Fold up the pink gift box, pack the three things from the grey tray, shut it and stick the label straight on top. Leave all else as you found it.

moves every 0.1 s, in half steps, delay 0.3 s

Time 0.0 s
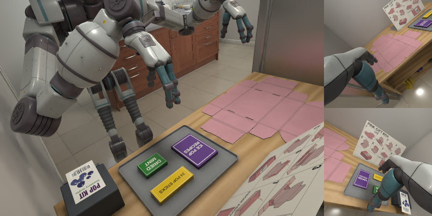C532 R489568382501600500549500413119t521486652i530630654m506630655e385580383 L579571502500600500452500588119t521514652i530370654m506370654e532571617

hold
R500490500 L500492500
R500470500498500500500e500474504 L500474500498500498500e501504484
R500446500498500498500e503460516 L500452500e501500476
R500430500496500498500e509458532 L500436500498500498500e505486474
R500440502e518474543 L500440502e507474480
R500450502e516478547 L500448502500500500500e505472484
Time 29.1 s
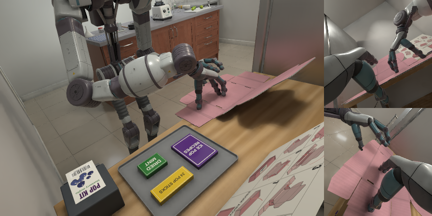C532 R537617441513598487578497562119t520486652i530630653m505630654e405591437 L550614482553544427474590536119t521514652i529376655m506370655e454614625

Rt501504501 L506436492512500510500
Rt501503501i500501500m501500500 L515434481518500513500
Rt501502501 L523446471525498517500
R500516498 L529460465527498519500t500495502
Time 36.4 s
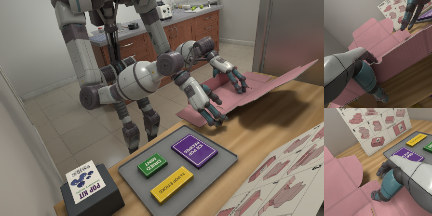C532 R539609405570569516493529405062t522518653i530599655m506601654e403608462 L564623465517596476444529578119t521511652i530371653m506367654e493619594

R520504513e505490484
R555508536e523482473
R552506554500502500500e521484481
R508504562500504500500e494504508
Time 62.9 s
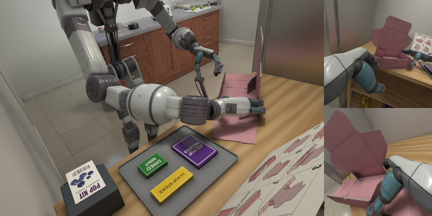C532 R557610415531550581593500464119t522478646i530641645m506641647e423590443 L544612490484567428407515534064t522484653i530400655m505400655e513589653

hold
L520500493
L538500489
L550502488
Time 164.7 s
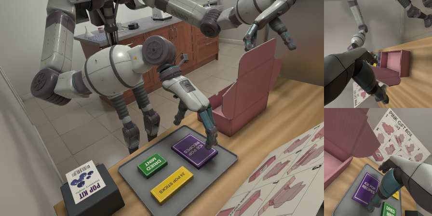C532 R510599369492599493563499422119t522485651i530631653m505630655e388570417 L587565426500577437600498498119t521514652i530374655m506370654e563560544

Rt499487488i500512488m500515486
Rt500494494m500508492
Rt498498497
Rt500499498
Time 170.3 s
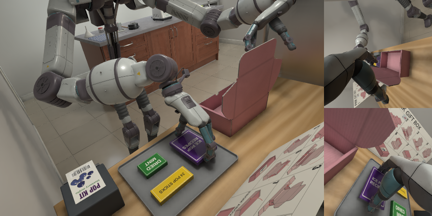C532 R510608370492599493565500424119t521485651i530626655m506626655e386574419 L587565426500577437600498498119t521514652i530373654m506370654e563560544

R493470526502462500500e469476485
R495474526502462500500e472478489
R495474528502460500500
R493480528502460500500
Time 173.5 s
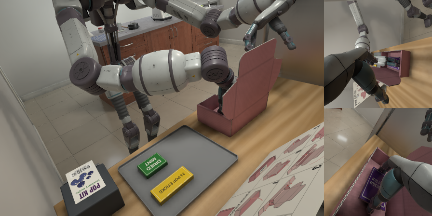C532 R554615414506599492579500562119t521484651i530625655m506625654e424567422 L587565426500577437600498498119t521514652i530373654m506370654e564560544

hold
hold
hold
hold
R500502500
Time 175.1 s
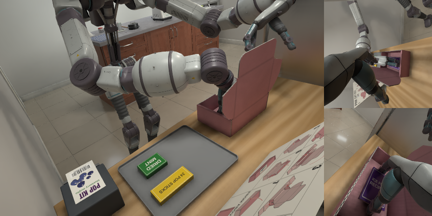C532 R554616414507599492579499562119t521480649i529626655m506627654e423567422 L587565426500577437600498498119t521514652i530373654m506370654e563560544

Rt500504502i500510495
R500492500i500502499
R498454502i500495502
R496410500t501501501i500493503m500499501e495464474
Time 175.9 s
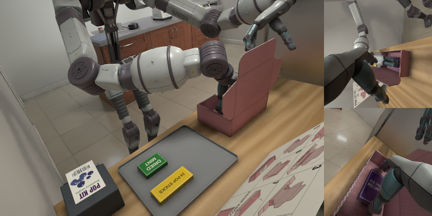C532 R554608414507599492579500561119t521480648i530637650m506637651e423564420 L587565426500577437600498498119t521514652i530373654m506370654e564560544

R402486448502536500500t500502501i500499501m500498501
R406492447500538500500t500504503i500496503m500495503
R420496453500538500500i500495502m500496502
R434496458500540500500t500505502i500494502m500494501
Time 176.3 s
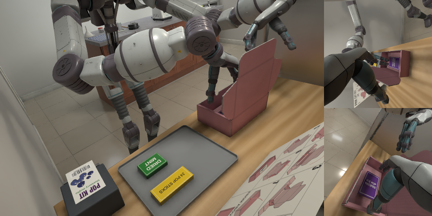C532 R543592409506599491585500553119t521482649i530633651m506635652e411560414 L587565426500577437600498498119t521514652i530373654m506370654e563560544

R443500464500540502500i500495501m500495500
R445502464500540502500t500504501i500498499m500494500
R445502462500540500500t500506501m500494500
R443502462500540500500t500508501i500499499m500493501
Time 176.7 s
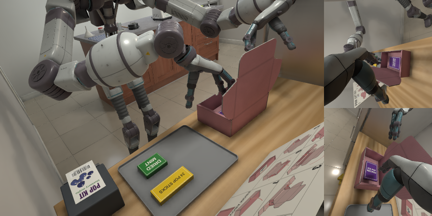C532 R525590398503599489597500524119t522487652i530624655m506629654e389562412 L586565426500577437600498498119t521514652i530373654m506370654e563560544

R445502460500540500500t500507500i500497499m500494500
R448500454500540500500t500506500i500493500m500494500e452494502
R454506440500540500500t500504500i500495500m500495500e462492501
R459508425498540500500t500506500i500495500m500494500
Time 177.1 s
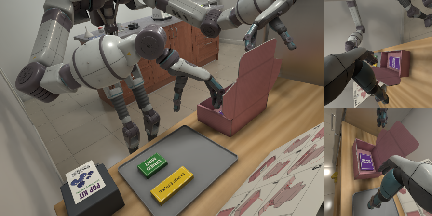C532 R515591392500599490600500499109t522493653i530622655m506622654e380562412 L587565426500577437600498498119t521514652i530373654m506370654e564560544

R465512413498542500500i500495500m500495500
R467514405500542500500t500506500i500494500m500494500
R466512401500540500500t500505500i500495500m500495500
R466512401498540502500t500506500i500494500m500494500
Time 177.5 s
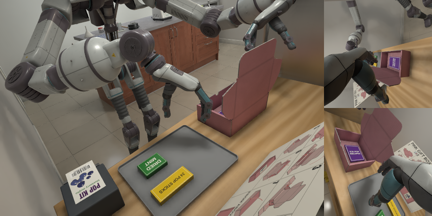C532 R505591380497599490596500471095t522500653i530616655m506615655e372561412 L587565426500577436600498498119t521514652i530373654m506370654e563560545

R468512403498540502500t500508500i500495500m500495500
R468512403498540500500t500506500i500494500m500494500
R468514403498540500500t500507500i500495500m500495500
R469514409496538500500t500504500i500495500m500495500
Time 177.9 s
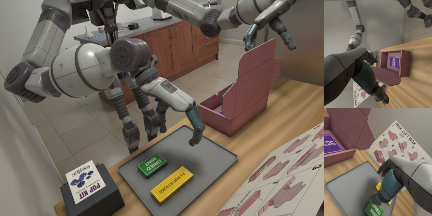C532 R498594360494600492583500445081t522507653i529609654m506608654e371561412 L587565426500577437600498498119t521514652i530373654m506370654e563560544

R480508441498526500500t500504500i500495500m500495500
Rt500503500i500495500m500495500
Rt500501500i500499500m500499500
R502500502t500507500i500495500m500498500
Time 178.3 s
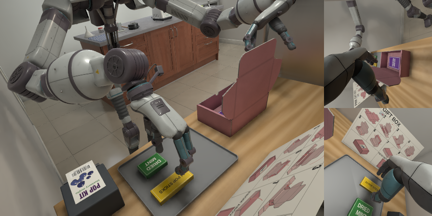C532 R491597341492600494565500424067t522515653i529602654m506602655e375561412 L587565426500577437600498498119t521514652i530373654m506370654e563560545

Rt499500500i500499500
Rt500501500i500498500
Ri501501500
hold
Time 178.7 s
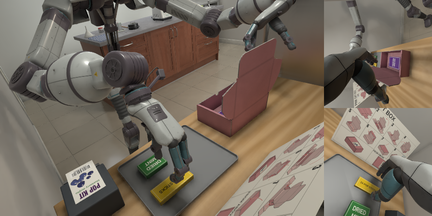C532 R490597338492600494561500421061t522517653i529598655m506598655e376561412 L587565426500577437600498498119t521514652i530373654m506370654e563560544

hold
hold
hold
hold
hold
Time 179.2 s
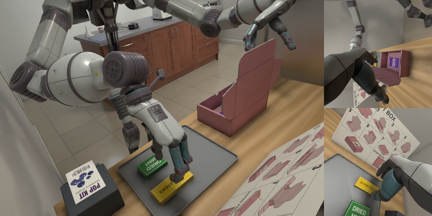C532 R490597338492599494561500421058t522519653i530597655m506597655e376561412 L587565426500577437600498498119t521514652i530373654m506370654e563560544

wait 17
R502536500500496500500m500501500e496506502
R504568500500494500500
R502574500500494502500
R502546498
R500532498
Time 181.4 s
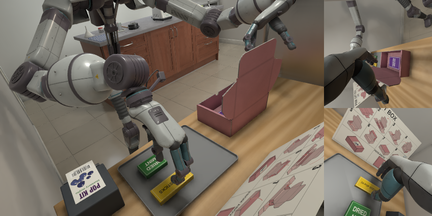C532 R491601338492599494563500422058t522519653i530597655m506597655e376561412 L587565426500577437600498498119t521514652i530373654m506370654e563560544

R498538502
R498536500
R500532500
R500522500
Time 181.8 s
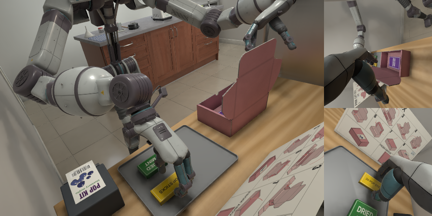C532 R491612338492599494564500423059t522519653i530597655m506598655e376565414 L587565426500577437600498498119t521514652i530373654m506370654e564560544

R500510500
Ri500502500
hold
Rt500499500
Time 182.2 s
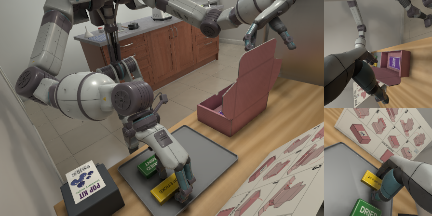C532 R491616338492599493564499423058t522519653i530596654m506598655e376567415 L586565426500577437600498498119t521514652i530373654m506370654e563560544

hold
R500506500i500502501
R500500500t500499500
R500498500
hold
R500500498
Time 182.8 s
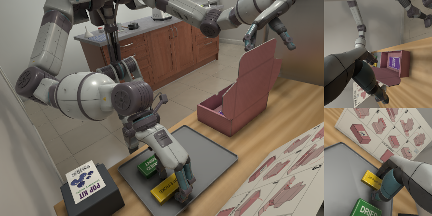C532 R491616338492599493564500423059t521518653i530597655m506598655e376567415 L586565426500577437600498498119t521514652i530373654m506370654e563561544

Rt500501500i500499500m500499500
Rt500505500i500495500m500495500
Rt500508500i500491500m500492500
Rt500511500i500489500m500490500
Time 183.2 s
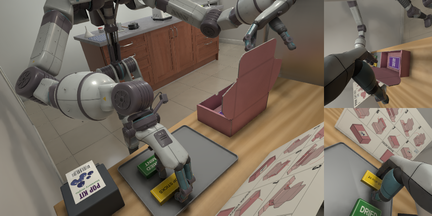C532 R491616338492599493564500423060t521518653i530598655m506598655e376567415 L587565426500577437600498498119t521514652i530373654m506370654e564560544

Rt500511500i500488500m500489500
Rt500510500i500488500m500489500
Rt500501499i500497499m500500499
Rt501508498i500495498m500500498
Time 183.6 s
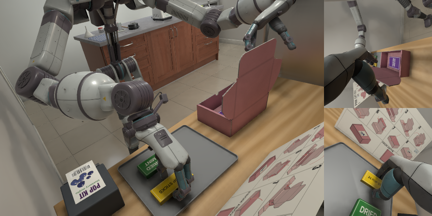C532 R491615338492599493564500423043t522526653i530589655m506589655e377567415 L587565426500577437600498498119t521514652i530373654m506370654e564560544

Rt501516496i500492497m500499498
Rt501517496i500490497m500496498
Rt501517497i500488498m500494499
Ri500488497
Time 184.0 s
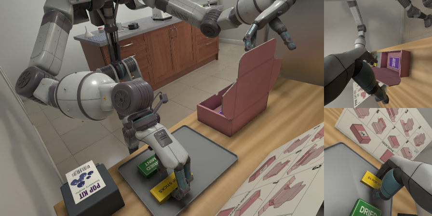C532 R491615338492599493564500423041t521526653i530587655m506588654e377567415 L587565426500577437600498498119t521514652i530373654m506370654e563560544

hold
hold
hold
hold
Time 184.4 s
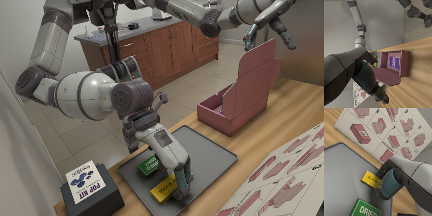C532 R491616338492599493564500423039t521527653i530586655m506587654e377567415 L587565426500577437600498498119t521514652i530373654m506370654e563560544

hold
R500498500
hold
hold
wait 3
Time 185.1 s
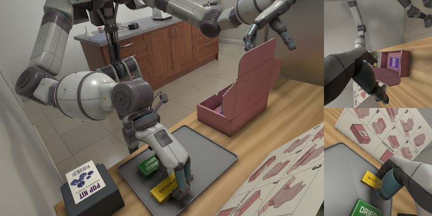C532 R491615338492599493564500423039t521527653i530586655m506587654e377567415 L587565426500577437600498498119t521514652i530373654m506370654e563560544

hold
Rt503517497
R500494502
R500470502
R502446506500496500500
R507434526500488500500
R514444548500476500500e480478489
R522458567500468500500
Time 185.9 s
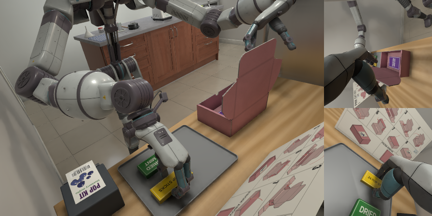C532 R491613338492599493564500423039t522527653i530586655m506587654e376566415 L587565426500577437600498498119t521514652i530373654m506370654e564560544

R525470577502462500500
R527480583502458500500
R527480583502458500500
R527478583502458500500
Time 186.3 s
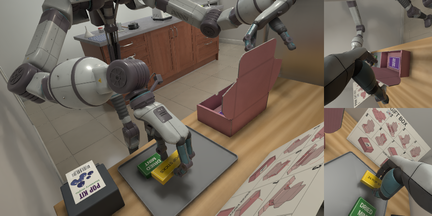C532 R494601348493599491576499435039t522527653i530586655m506587654e372562413 L586565426500577437600498498119t521514652i530373654m506370654e563560544

R527478581502460500500
R527478581502460500500
R527478583502458500500
R529478581502458500500
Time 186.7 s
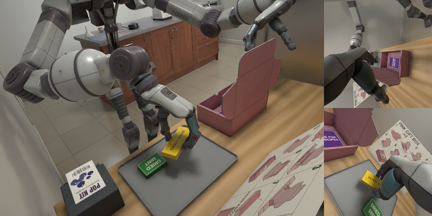C532 R499597363495599490590500457039t522527653i530586655m506587654e370561413 L587565426500577437600498498119t521514652i530373654m506370654e564560544

R533482577502458500500
R542486566502458500500
R550492556502458502500t501517497e546494492
R560496546502460502500e560494492
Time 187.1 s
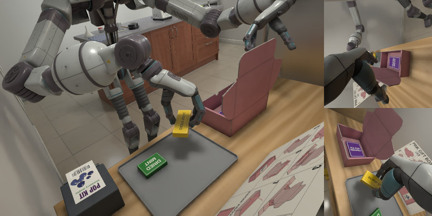C532 R504593379498599488599500484039t522527653i530586655m506587654e371561412 L587565426500577437600498498119t521514652i530373654m506370654e564560544

R564498542502460500500
R565500540502460500500
R563498540502458500500
R567496540502458500500
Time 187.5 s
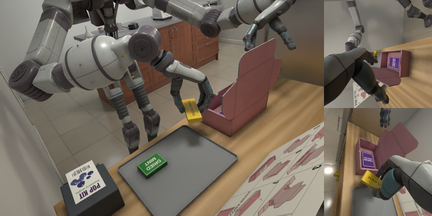C532 R515591392501599489599500516039t522527653i530586655m506587654e383560410 L587565426500577437600498498119t521514652i530373654m506370654e563560544

R574502543500462500500
R588506547500468500500
R598510550500474500500
R600522550500478500500
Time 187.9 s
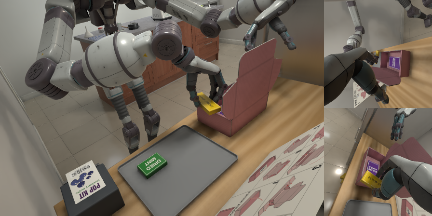C532 R527590399504599490591500541039t522527653i530586655m506587654e395559411 L587565426500577437600498498119t521514652i530373654m506370654e564560544

R588542543500484500500
R559574528500492500500e555516528
R528594513
R506574502
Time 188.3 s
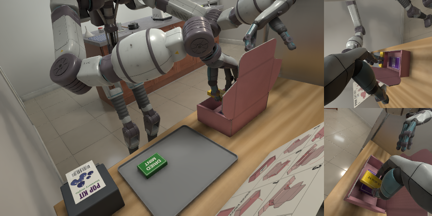C532 R546593409506599492581500559039t522527653i530586655m506587654e415559414 L587565426500577437600498498119t521514652i530373654m506370654e563560544

R498540500
R500516498498500498500
R500518500
R500520502
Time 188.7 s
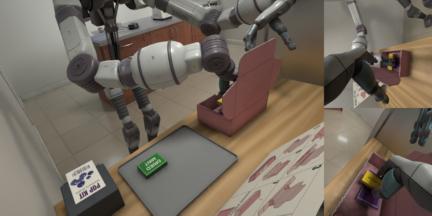C532 R554608414506600493579500562039t522527653i530586655m506587654e424563420 L587565426500577437600498498119t521514652i530373654m506370654e564561544

R500516500
hold
R498506500
hold
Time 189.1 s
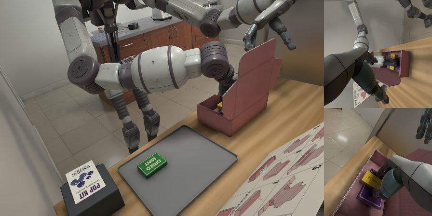C532 R554612414506599492579500562039t522527653i530586655m506587654e423565420 L587565426500577437600498498119t521514652i530373654m506370654e563560544

hold
hold
hold
hold
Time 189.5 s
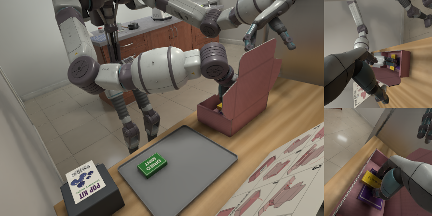C532 R554612414507599492579500562039t522527653i530586654m506587654e423565421 L586565426500577437600498498119t521514652i530373654m506370654e563560544

Re502510508
R500506500e509530524
Re515546539
R500506502e522552549
Re526550553
R502506502e528548555
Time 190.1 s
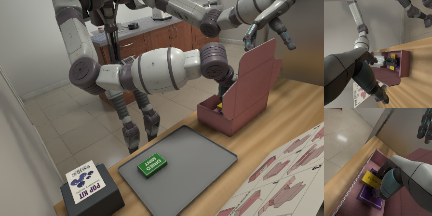C532 R554612414507599492579500562039t522527653i530586654m506587654e424567422 L586565426500577437600498498119t521514652i530373654m506370654e563560544

Re530544555
Re534540557
R502504502e536536561
Re538534563
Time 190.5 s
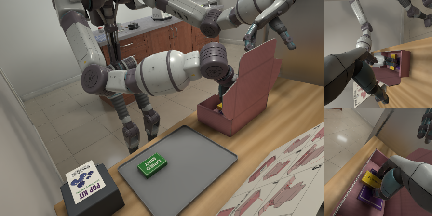C532 R554612413507599492579499562039t522527653i530586654m506587654e428577432 L586565426500577437600498498119t521514652i530373654m506370654e563560544

Re534526551
hold
hold
hold
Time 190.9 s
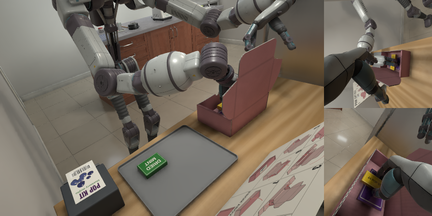C532 R554612413507599492579499561039t522527653i530586654m506586654e435585444 L586565426500577437600498498119t521514652i530373654m506370654e563560544

R498504500500498500500
hold
hold
hold
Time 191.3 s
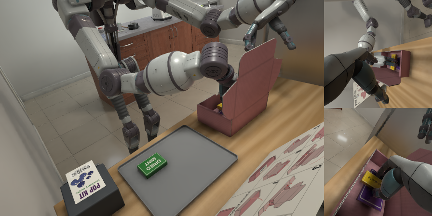C532 R554612413507599492579500561039t521527653i530586654m506587654e438586447 L587565426500577437600498498119t521514652i530373654m506370654e564560544

R500502500t501521495i499488497m501494498
R500498500t501519496i499489498e494494490
Rt500506499i500496499m500498499
Rt500499500i501500500m499500500
Ri501500500m499501500
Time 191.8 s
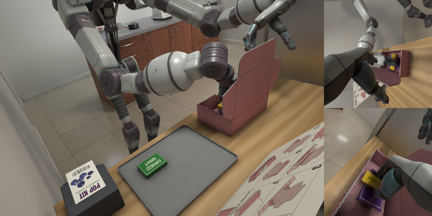C532 R554612414507599492578500562039t521527653i530586654m506586654e438586447 L586565426500577437600498498119t521514652i530373654m506370654e564560544

Rt500499500i500501500m500501500
Ri500501500m500501500
Rt500498500i500503500m500503500
Rt501494500i500508500m500507500
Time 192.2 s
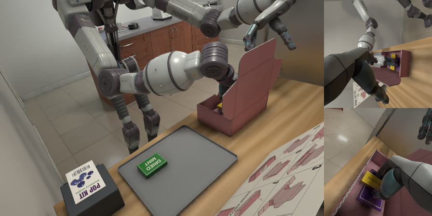C532 R554612414507599492578500562043t521525653i530587655m506588654e437585446 L587565426500577437600498498119t521514652i530373654m506370654e563560544

Ri500507500
Rt500497500i500504500
Rt500501500
hold
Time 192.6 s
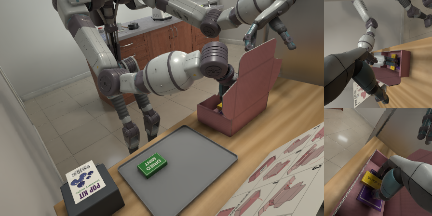C532 R554612414507599492578500562054t522520653i530594655m506594654e437585446 L587565426500577437600498498119t521514652i530373654m506370654e563560544

R498494500
R496456500e485478465
R492416498500502500500e469452429
R474398489500506500500e449442412
R451414482502514500500t500499500i500501500m500501500e442464434
